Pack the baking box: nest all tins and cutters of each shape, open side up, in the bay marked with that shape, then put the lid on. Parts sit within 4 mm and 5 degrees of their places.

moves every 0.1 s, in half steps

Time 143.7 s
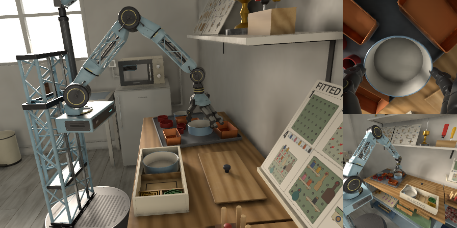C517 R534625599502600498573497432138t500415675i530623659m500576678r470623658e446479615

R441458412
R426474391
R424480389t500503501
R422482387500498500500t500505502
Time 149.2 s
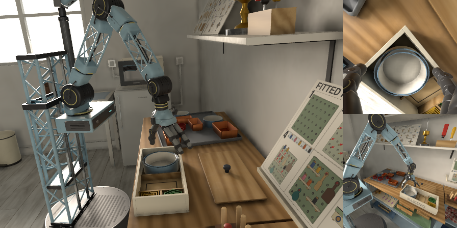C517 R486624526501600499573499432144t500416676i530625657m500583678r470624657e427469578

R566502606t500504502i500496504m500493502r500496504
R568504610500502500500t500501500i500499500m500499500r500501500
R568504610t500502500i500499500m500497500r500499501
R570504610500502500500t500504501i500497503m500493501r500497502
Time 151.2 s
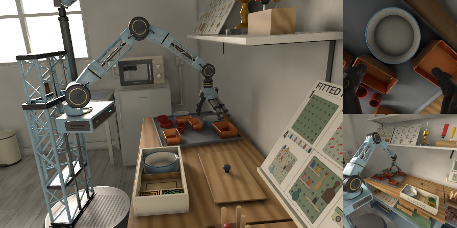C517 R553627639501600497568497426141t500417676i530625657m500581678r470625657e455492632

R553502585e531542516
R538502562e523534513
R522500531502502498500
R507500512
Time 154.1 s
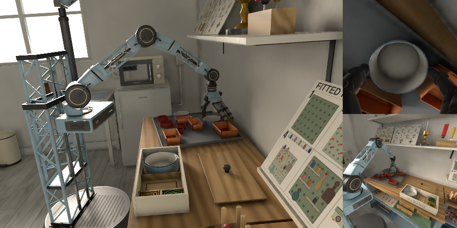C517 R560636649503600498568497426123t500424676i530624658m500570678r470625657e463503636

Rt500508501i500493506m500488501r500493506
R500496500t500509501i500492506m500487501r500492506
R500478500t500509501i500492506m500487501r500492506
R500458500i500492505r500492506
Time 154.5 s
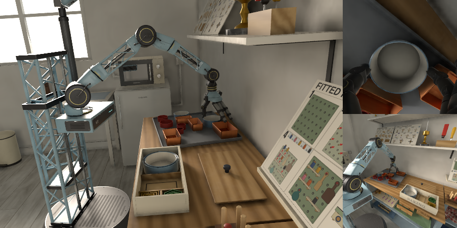C517 R560635649502600498568497426121t500425676i530614665m500569678r470615665e462503636

R498434498i500492505m500486501r500492505
R495426490i500492505r500492505
R476432463i500492505r500492505
R456450429500502502500i500492505r500492505
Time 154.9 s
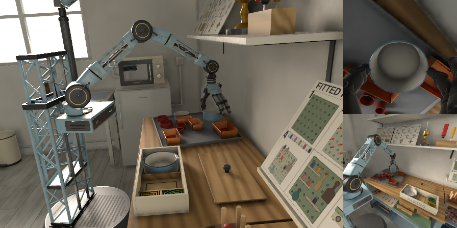C517 R558622647503600498568497426120t500425676i530605671m500569678r470605671e457495633

R438470402500504502500i500491504r500494503
R430486390500506500500
R427494386500506500500i500495502m500487501
R427494384r500497501
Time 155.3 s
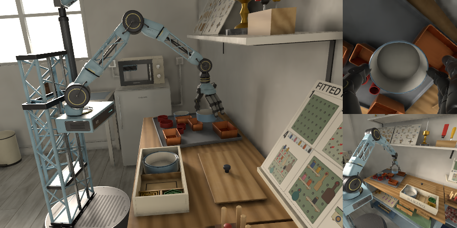C517 R545618625503600498565496424120t500425676i530596675m500569678r470599675e448483623

R427494384500504502500
R427494384500504502500r500496501
R425494383500506502500
R427494384
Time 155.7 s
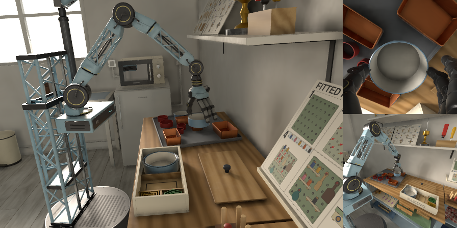C517 R531617601503600498563497422120t500425676i530594676m500569678r470594676e440474612

R427494384498504502500
R427496384498506502500
R427496386
R427494386500504500500
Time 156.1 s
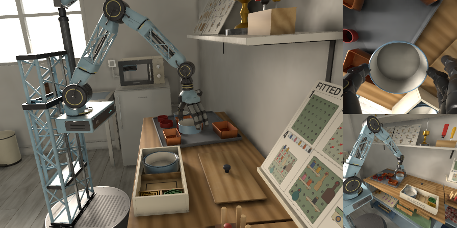C517 R516616577502600498560497420121t500425676i530594676m500569678r470594676e432469602

R427494384500504500500
R427494384500506500500
R427496384500506502500
R427494384
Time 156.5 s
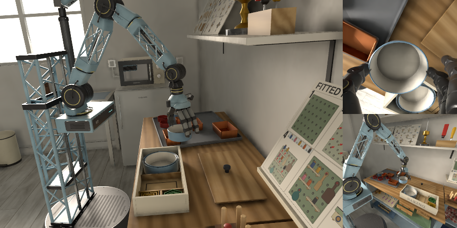C517 R502615553503600498558497418121t500425676i530594676m500569678r470594676e425465592

R427494384500504502500
R427496386500506500500
R428498390498506500500
R432502394
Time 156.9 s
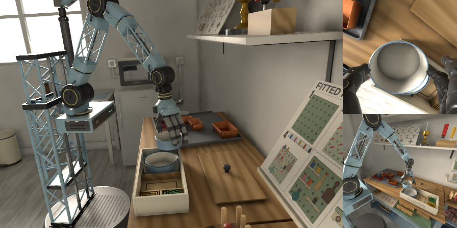C517 R487614529502600498555497417121t500425676i530594676m500569678r470594676e420464582

R445508413498502502500
R458512433500504502500
R478508465
R493502488
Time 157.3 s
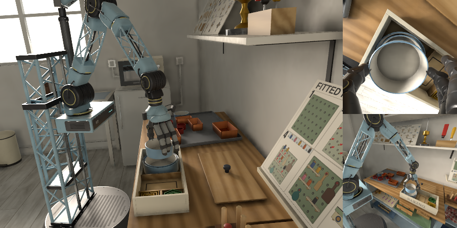C517 R478616515502600498553498415121t500425676i530594676m500569678r470594676e420465575

hold
hold
hold
R500522500498498498500
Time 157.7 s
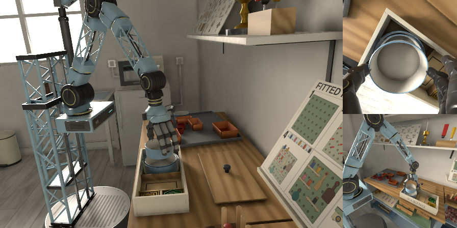C517 R478616515501600498553497415121t500425676i530594676m500569678r470594676e420465575

R500546500t500508501m500489501
R498560500t500507501m500490501
R500556500m500491501
R498542500t500506501i500501500r500501500
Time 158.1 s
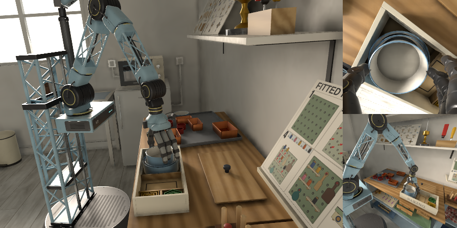C517 R478627515502600497554496416121t500425676i530594676m500569678r470594676e425469571

R498530500r500502500
R500514500i500502499m500492501
Ri500502499r500502499
hold
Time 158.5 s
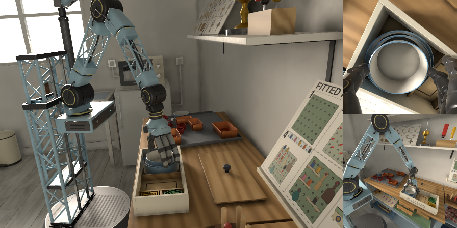C517 R478631515502600497554497416121t500425676i530596675m500569678r470596676e427471569

hold
Rt500503500m500496500
R500498502t500500501i500499500m500499500r500499501
Rt500499500m500501500
R500494500
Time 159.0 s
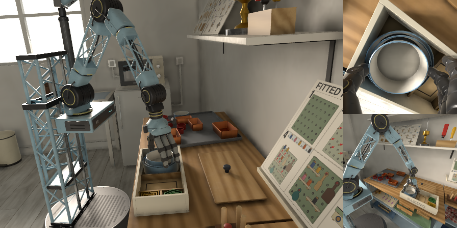C517 R478631515502600497554496416123t500424676i530596675m500570678r470597675e427471570

R500488498t500499500i500501500m500501500
R500480500t500495500i500511495m500506500r500510494
R500470500t500494500i500516491m500507500r500517490
R500462500i500516490m500506500r500516490
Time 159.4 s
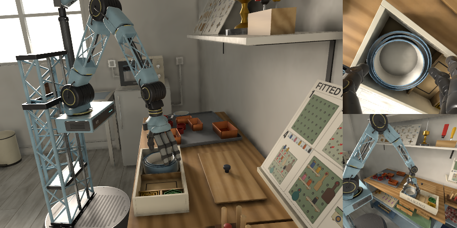C517 R478627515502600497554496416132t500420676i530605671m500575678r470605671e425469571

R500472500t500499500i500516489r500515490
R498488500i500512491r500512491
Rt500501500i500509493r500509493
Rr500506495
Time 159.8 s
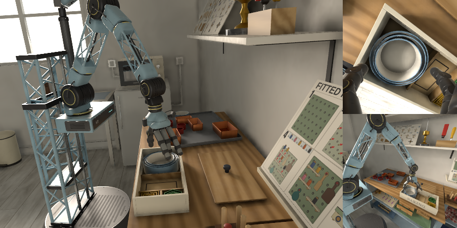C517 R478623515503600497554496416136t500418676i530620660m500578678r470620661e423468573

R502500506i500503497m500499500
R506502528500498500500t500503500m500496500
R513502559500496500500t500505500
R518502595500494500500m500496500
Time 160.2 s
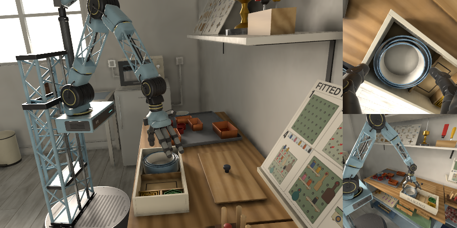C517 R479623520503600497555496417130t500422676i530624657m500575678r470625657e423467575

R523502620500492502500t500503500
R526502630500490502500t500500501i500499501m500497500r500499501
R526502632500490500500t500503501i500497503m500492501r500496504
R524504630500490500500t500501500i500501500m500500499r500500499
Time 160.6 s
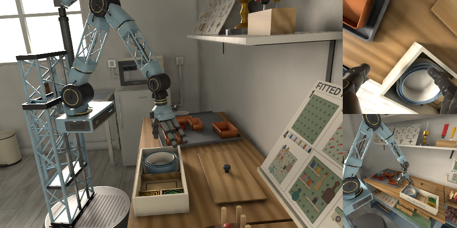C517 R484624545502600497560496420123t500424677i530624658m500570679r470624658e422464587

R526504630500490500500t500502500i500501500m500498500r500501499
R528504632502490500500t500500499i500501499m500504499r500504496
R526504632502492500500
R524504630502492500500i500501499
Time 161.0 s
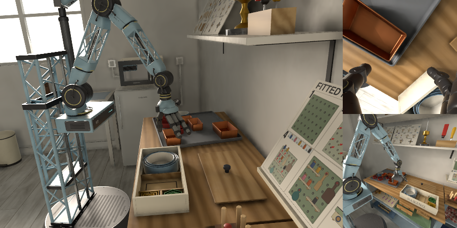C517 R488625569503600497565496424122t500426676i530623659m500571678r470622660e422463599

R524502630500490502500i500504496m500501500
R526502630500490502500
R526504630502490500500
R526504630502490500500
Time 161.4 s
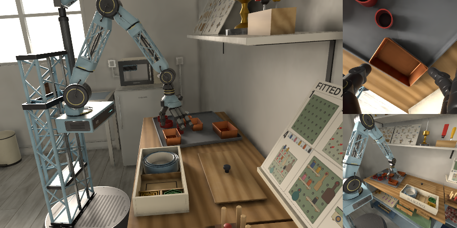C517 R494626599502600497570496429124t500426676i530622659m500573678r470622659e423464611

R526502630502490500500i500503498
R526502632500490500500
R526504630500492500500
R526504630502492500500e520514533
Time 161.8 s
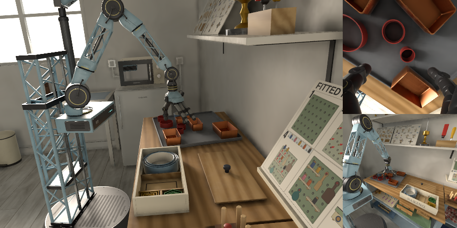C517 R498626626502600496575496433124t500426676i530624657m500573678r470622659e425466623

R526504630502490500500e525516515
R527504628502490500500e529520514
R526502630502490500500e531524516
R526502630502490500500e537526518
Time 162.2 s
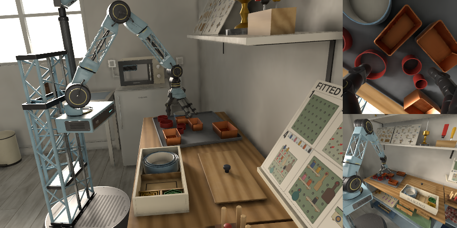C517 R503627653502600497579497439124t500426676i530625657m500573678r470622659e431471627

R527502628500490498500e539530520
R527504628500492498500e543536521
R525504626502492500500e545540521
R520502603502492500500e539536516
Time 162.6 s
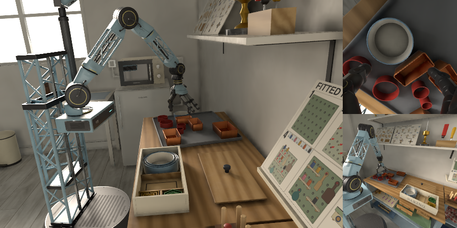C517 R508628679502600497583497444124t500426676i530625657m500573678r470622659e439478632

R516502577e529528514
R508500541
R503500514502498500500
hold
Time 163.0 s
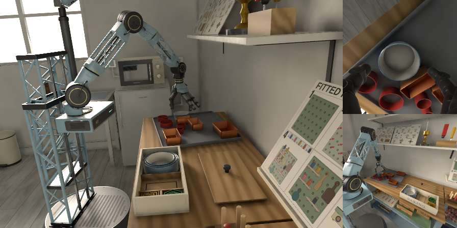C517 R510628690502600497584497446124t500426676i530625657m500573678r470622659e443482635

hold
R502516498502500498500
R504530496504500498500
R502534496
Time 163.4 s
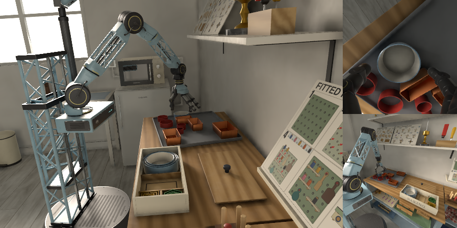C517 R510631690503600498584497446124t500426676i530625657m500573678r470622659e445483635

R500526498
R498522500
R500520500
R500514498
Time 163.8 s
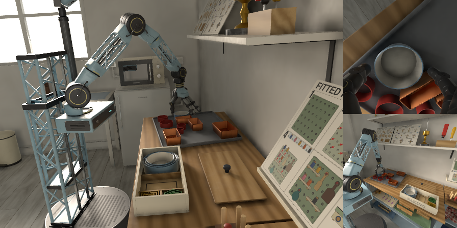C517 R510636689502600499584497446124t500426676i530625657m500573678r470622659e447485636

R500504500
R500500500
hold
Rt500502500m500498500r500503497
Rt500505500m500494500
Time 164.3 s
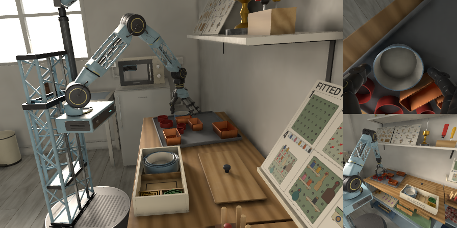C517 R511637689503600499584497446123t500426676i530625657m500572678r470622660e447486636

hold
Rm500494500r500503497
Rt500502500m500494500
Rt500502500m500494500
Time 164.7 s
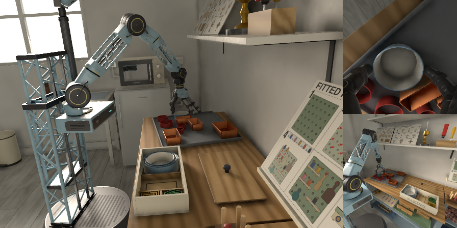C517 R511637689503600499584497446110t500430676i530625657m500564678r470621661e447486636

Rt500503500m500494500
Rt500504500m500494500
Rt500501500m500498500
Rt500503501i500498502m500493501r500503497
Rt500506501i500493506m500488501r500499501
Rt500508501i500493506m500486500r500495504
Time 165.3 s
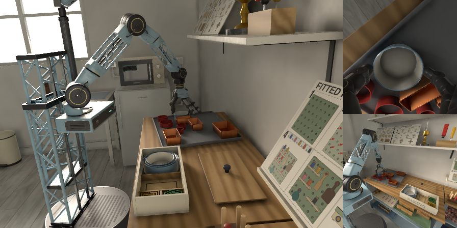C517 R511637689503600499584497446105t500431676i530622659m500560678r470619662e447486636

R500498500t500508501i500492506r500493505
R500482500t500511501i500492506m500486500r500492506
R498462500i500492506r500492505
R498438496i500492505r500492505
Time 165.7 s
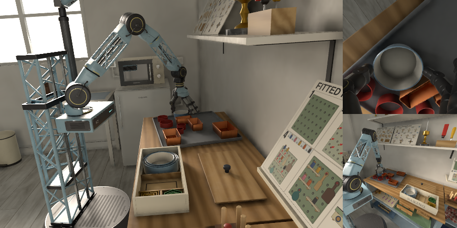C517 R510633690503600499584497446104t500432676i530612667m500559678r470611668e445484635

R497428486500502500500i500492505r500494504
R491438451500506500500t500510500i500492505r500493504
R483456417500510500500i500492505r500495503
R477476386500512500500i500493504r500497501
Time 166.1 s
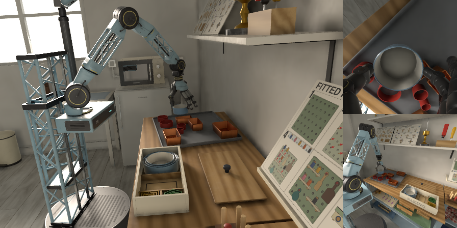C517 R509621681503600499582497443104t500433676i530603673m500560678r470602673e438475628

R475488376500514500500r500498501
R473494372500516502500e468468436
R473494372500514502500i500498501r500496501
R474494370500514502500
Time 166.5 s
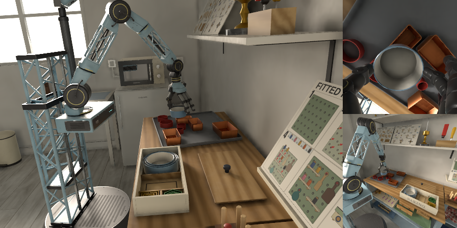C517 R505620658503600499577497436104t500433676i530598675m500560678r470600674e430468615

R473494372500516500500
R473494372500516500500r500498501
R473496372500514502500
R474496370500514502500
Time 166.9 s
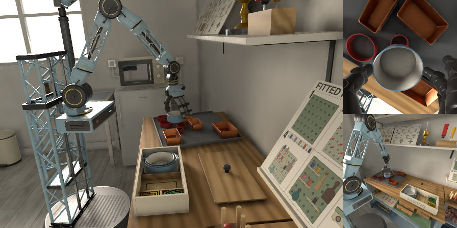C517 R499619629503600500569498427104t500433675i530597676m500560678r470596676e423463605

R475494372498514502500
R473494372498516500500
R473494372498516500500
R474496370500514500500e475492452
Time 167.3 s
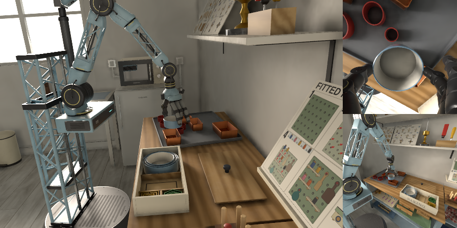C517 R494618602503600499560498420104t500433675i530597676m500560678r470595676e417460597

R473496372500514502500e479494453
R473494372500516502500e480496457
R473494374498516500500e482498461
R473494372498514500500
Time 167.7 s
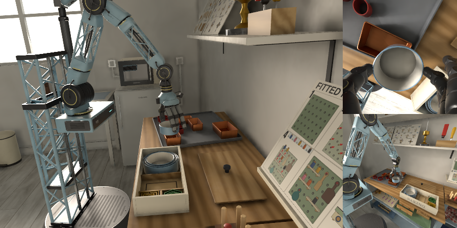C517 R489617576502600499552498414104t500433675i530597676m500560678r470595676e413460587

R475496372500514500500
R475496372500514500500
R474494370498516500500
R473494372498516500500
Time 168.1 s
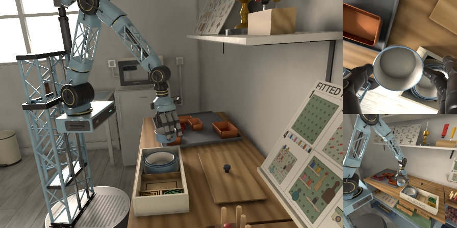C517 R485616550502600499543498410104t500433675i530597676m500560678r470595676e411460578

R473494372498514500500
R475500378500514502500
R477502384500514500500e512516465
R482508405498512500500e519516475
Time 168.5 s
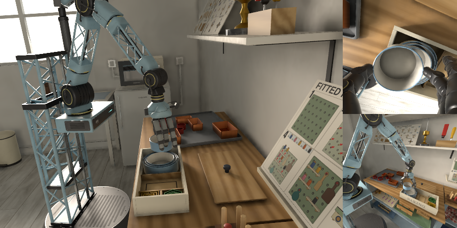C517 R480616524502600500533499406104t500433675i530597676m500560678r470595676e412463569

R484510429498508500500e519514481
R492508461
R497502486
hold
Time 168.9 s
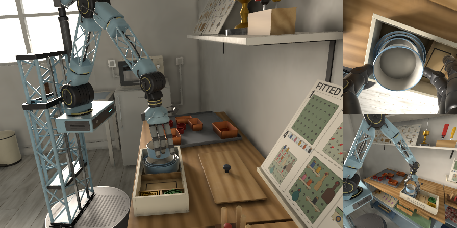C517 R478617514502600499530499405104t500433676i530597676m500560678r470595676e414465566

hold
R502520502496500500500
R504540502492500500500t500508501i500499500m500487499
R502552502t500507501m500488499
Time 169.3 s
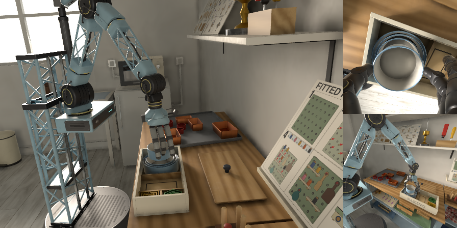C517 R478621515502600497530496405104t500433676i530597676m500560678r470595676e417466566

R500548502i500499500m500489500
R498538500i500499500m500490500
R500526500t500507501r500501500
R500514500i500501499
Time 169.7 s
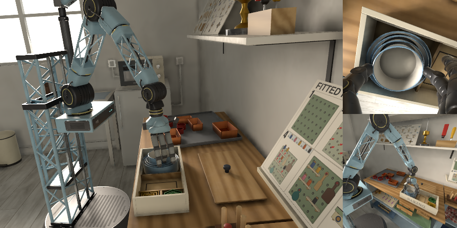C517 R478629515502600496530495405104t500432676i530595676m500559678r470595676e421469564

R500504500i500502499m500491500r500502499
hold
Ri500502499r500502499
Rt500506500m500493500
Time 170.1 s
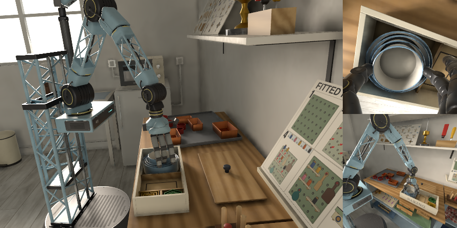C517 R479630515502600496530495405105t500432676i530598675m500560678r470598675e422470563

Rt500502500i500500501m500498500r500499500
R500498500t500499500i500499501m500501500
R500496500
R500494500t500499500i500499500
R500488500t500499500m500501500
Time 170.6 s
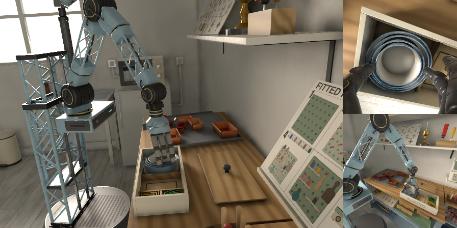C517 R479629515502600496530495405107t500431676i530596676m500561678r470596675e421469564

R500482500t500495500i500513493m500504500r500512494
R500470500t500494500i500518489m500507500r500516491
R500462500i500518488m500507500r500520488
R500472500i500515489m500505500r500517488
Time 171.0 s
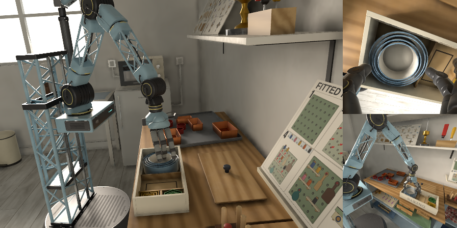C517 R479623515503600495530495405119t500425676i530615665m500568678r470615665e418467566

R500488500t500499500r500512491
Rt500501500i500507495
Rt500502500i500504497r500503497
R500500504t500502500i500502498m500498500
